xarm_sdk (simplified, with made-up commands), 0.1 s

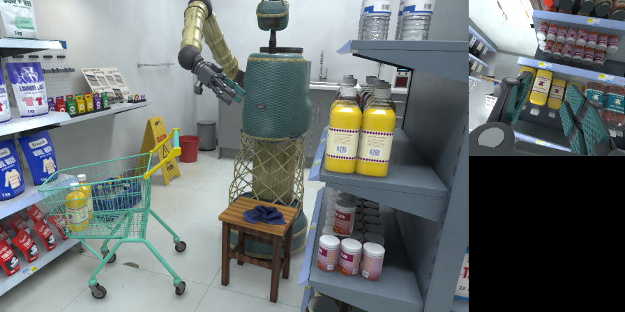R 856 121 1054, 10 84 -53, -99 12 0, 55. Base. Camera 1943 591 1195, -88 -38 -29, -40 92 2
arm.set_servo_cartesian([855.9, 120.6, 1054.4, -180.0, 57.9, -96.8])
arm.set_gripper_position(418)
base.move(0.0, 0.0, 0.0)

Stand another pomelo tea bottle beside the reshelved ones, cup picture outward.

arm.set_servo_cartesian([852.6, 65.3, 1040.2, -179.8, 53.3, -95.0])
